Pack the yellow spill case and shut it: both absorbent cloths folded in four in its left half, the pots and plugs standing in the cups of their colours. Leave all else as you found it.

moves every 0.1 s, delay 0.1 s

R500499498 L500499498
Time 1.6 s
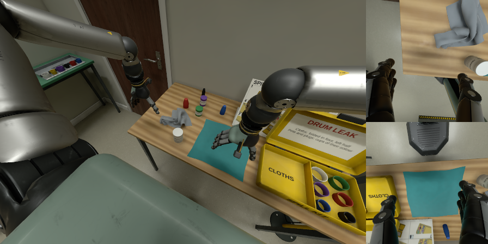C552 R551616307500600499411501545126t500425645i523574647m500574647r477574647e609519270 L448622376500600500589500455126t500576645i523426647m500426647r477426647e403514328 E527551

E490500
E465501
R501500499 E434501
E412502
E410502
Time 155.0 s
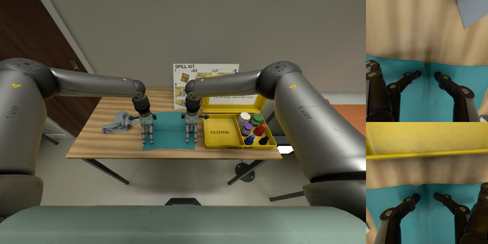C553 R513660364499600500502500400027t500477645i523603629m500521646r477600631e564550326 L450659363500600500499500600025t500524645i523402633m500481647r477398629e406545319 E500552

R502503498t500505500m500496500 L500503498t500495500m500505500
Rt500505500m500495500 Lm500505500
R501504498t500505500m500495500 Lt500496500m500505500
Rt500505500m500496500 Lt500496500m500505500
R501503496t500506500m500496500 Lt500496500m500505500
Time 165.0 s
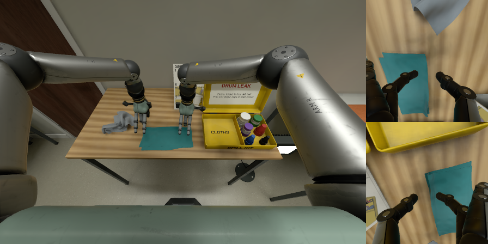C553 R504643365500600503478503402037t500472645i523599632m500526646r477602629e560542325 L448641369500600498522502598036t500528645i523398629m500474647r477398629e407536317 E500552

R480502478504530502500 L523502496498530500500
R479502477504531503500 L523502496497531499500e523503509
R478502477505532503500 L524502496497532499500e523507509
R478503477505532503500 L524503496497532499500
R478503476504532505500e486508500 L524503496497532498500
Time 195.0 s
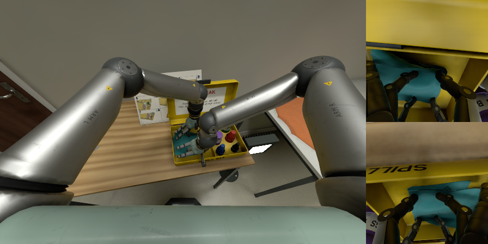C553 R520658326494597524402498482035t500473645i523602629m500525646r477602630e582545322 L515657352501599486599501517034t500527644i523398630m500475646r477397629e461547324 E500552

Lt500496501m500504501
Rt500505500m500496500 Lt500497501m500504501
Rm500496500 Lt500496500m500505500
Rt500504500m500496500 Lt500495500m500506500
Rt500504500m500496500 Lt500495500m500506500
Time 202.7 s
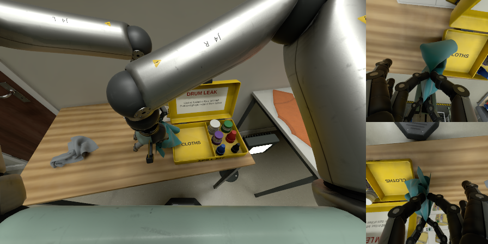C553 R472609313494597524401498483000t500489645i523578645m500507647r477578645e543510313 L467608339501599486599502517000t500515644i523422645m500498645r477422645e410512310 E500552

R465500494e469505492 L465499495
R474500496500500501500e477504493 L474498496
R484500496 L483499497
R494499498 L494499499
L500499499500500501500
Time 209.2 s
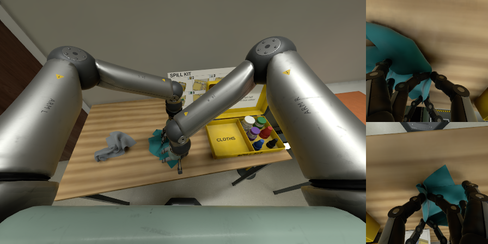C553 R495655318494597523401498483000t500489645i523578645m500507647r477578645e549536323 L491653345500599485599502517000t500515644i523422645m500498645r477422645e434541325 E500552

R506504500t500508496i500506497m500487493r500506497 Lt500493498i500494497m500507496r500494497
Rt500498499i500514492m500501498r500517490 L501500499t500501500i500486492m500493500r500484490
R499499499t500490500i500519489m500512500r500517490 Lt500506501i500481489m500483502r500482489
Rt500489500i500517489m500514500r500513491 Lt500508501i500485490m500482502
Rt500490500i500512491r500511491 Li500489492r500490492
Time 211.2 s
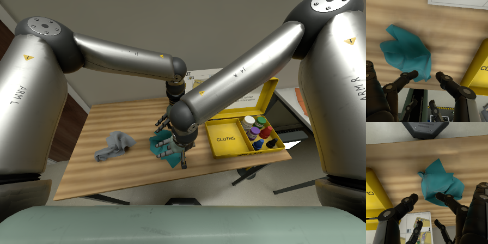C553 R498632317494597524401498483036t500472645i523600632m500526647r477602629e558519319 L493630346500599486599502516036t500527645i523397629m500474646r477398630e433528322 E500552

hold
hold
R506499499499497499500m500499500e506498499 L500500497500496500500
R513499500498494498500t500504499i500502498m500494498r500499501e514496498 L499501496501491500500
R523499501496489497500t500501500i500503497m500498500r500501500 L498502494501484501500
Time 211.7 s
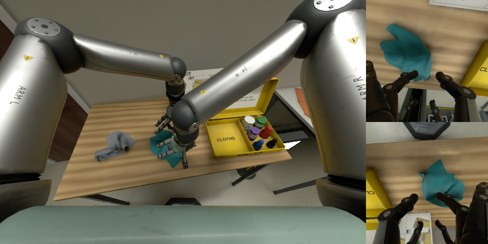C553 R500632317494597522402499480036t500472645i523600632m500526647r477602629e559518318 L493630346501599486598502520036t500527645i523397629m500474646r477398630e433528322 E500552

R532499501494484495500t500502499i500503498m500497499 L497502492501478501500
R542498502493480494500t500507499i500501499m500491498r500497503 L497503490501473501500
R546498502492478495500t500501500i500503497m500499500r500499500 L496503489500469502500
R543498502492479496500t500504499i500499500m500494499r500498502e542498488 L495503488500467501500
R537499502493481496500t500498501i500502498m500505502r500502498e531495488 L495503488500467501500
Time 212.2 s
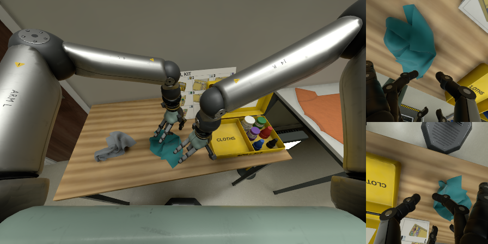C553 R519631317497600508414501449024t500477644i523601630m500519645r477601631e579517315 L491632342504599489577504563036t500527645i523397629m500474646r477398630e425532322 E500552

R526499501494486497500m500504501 L494504488500467501500e483508498
R515499500496492498500 L494504488499467500500
R507499500499496499500r500503498 L494503489499467500500
R502499499r500503498 L494503489499467500500
L495503489498467500500
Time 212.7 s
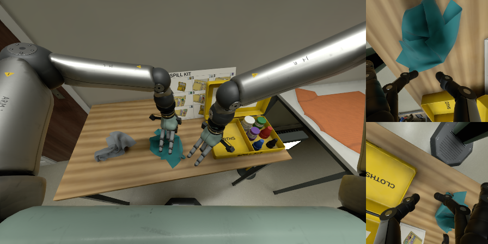C553 R530631318499600500425499433030t500476645i523603629m500523646r477602630e590516311 L488634336510599493519505598036t500527645i523397629m500474646r477398630e413539321 E500552

L495504488498467500500
L495503488498467499500
L495503488497467499500e485508495
L495503488496467499500e486507495
L495504489497468498500e485510494
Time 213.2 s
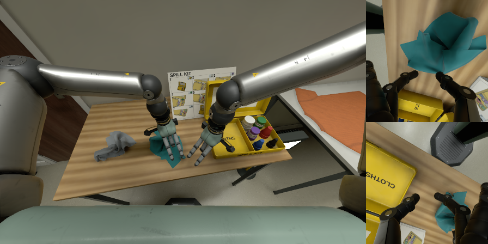C553 R530631318499600500425499434030t500476645i523603629m500523646r477601630e590515310 L485636330515599496463509592036t500527645i523397629m500474646r477398630e407543319 E500552

L495504489496467498500
L495503488496468498500
L495503488496468498500
L495504488495467498500
L495503489495468497500
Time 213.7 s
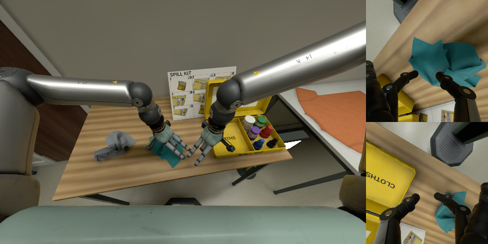C553 R530630318499600500425499434030t500476645i523603629m500523646r477601630e590515310 L482638324520598500414518547036t500527645i523397629m500474646r477398630e397550315 E500552

L496503489495468497500e488508493
L496505489494469497500e490507494
L496507490494471497500e487510492
L496512491496477497500e491513493
L497516493497483498500
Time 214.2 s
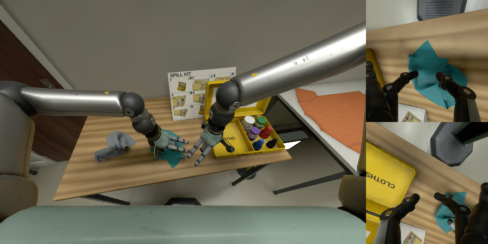C553 R530631318499600500425499434030t500476645i523603629m500523646r477601630e590516311 L480643320525597504404526493036t500527645i523397629m500474646r477398630e391556311 E500552

L498520495498490499500
L499519498
L500516499500499500500
L500510499
L501504499
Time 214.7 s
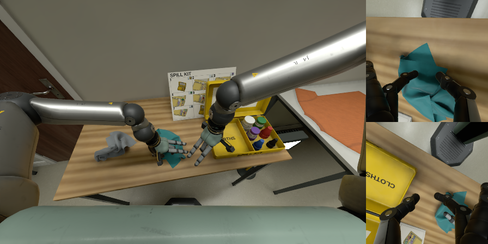C553 R530631318499600500425499434030t500476645i523603629m500523646r477601630e590515311 L479652319526597504405526484036t500527645i523397629m500474646r477398630e390562310 E500552

hold
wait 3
L500500499
R500499500
hold
L500499499
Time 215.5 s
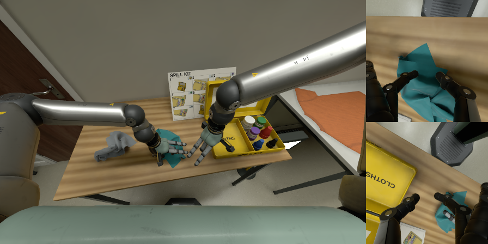C553 R530631318499600500425499433030t500476645i523603629m500523646r477601630e590515311 L479652319526597504405526484036t500527645i523397629m500474646r477398630e391563310 E500552

R501500499
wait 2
R500499499 L500502499
L499505499
L498507499
L497508500
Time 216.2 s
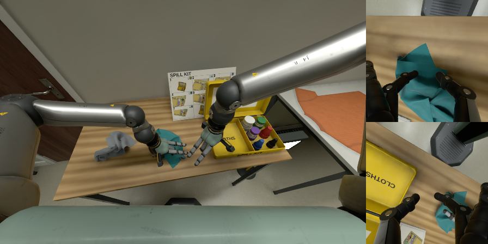C553 R530631318499600500425499434030t500476645i523603629m500523646r477601630e590515311 L479654318526596504405526484036t500527645i523397629m500474646r477398630e390564309 E500552

L498506500
L499503499
L500502499500500499500
hold
L501501498
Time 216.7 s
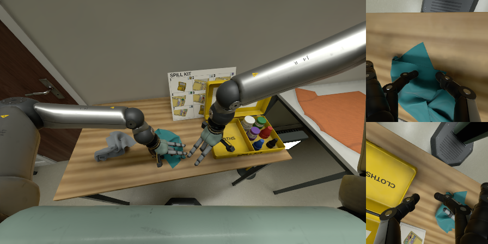C553 R530631318499600500425499434030t500476645i523603629m500523646r477601630e590515311 L478656319527596504405527484035t500527645i523397629m500474646r477398630e389565309 E500552

L500501498
L497501496
L493501493t500502500
L490501491t500503501
L488502490
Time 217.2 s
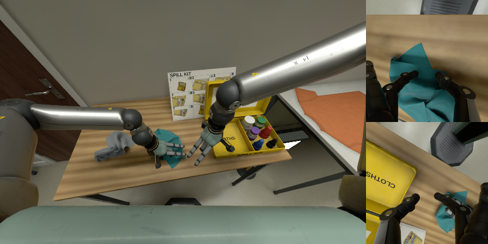C553 R530631318499600500425499434030t500476645i523603629m500523646r477601630e590515311 L476657317527596504405527484034t500525644i523397629m500474646r477398630e388565307 E500552

L487503490t500504501
L487503490500499501500t500505501
L489504491499500503500t500507502
L492504493499500506500t500508502
L494504494498500509500t500510503
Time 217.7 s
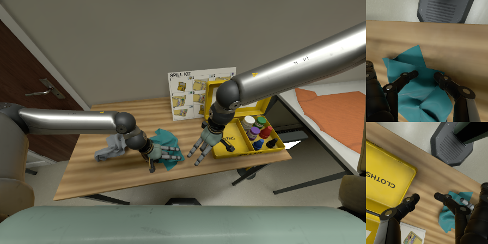C553 R530631318499600500425499434030t500476645i523603629m500523646r477601630e590515311 L470657313522597504404523484031t500523643i523397629m500474646r477398630e384565305 E500552

L496503495498500511500t500511503
L497503496498500510500
L497502497499500507500t500511503
L497502497499500504500t500510502
Lt500509502
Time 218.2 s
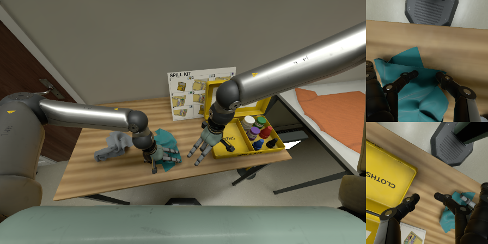C553 R530631318499600500425499434030t500476645i523603629m500523646r477601630e590515311 L468658312508600501402508483037t500528645i523397629m500474646r477398630e394563312 E500552

hold
hold
Lt500506501
Lt500505501
L498502499500499500500t500497500m500503500
L497503499500496502500t500497499i500501501
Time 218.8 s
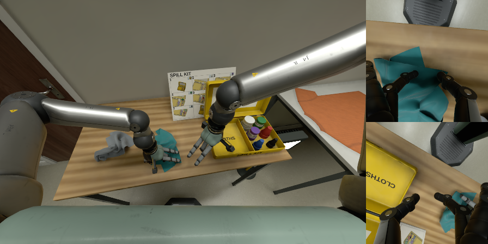C553 R530631318499600500425499434030t500476645i523603629m500523646r477601630e590515311 L468658312507600501402507483038t500530645i523397629m500474646r477398630e394563312 E500552

L497503499499495504500t500492498i500503503m500509498r500502501
L498502500499495504500t500498500i500501500m500501500r500499499
L499501500500496503500t500497500m500504499r500499499
L500501499t500493498i500502502m500510497r500501500
L500502499500499500500t500491498i500504503m500514496r500505504
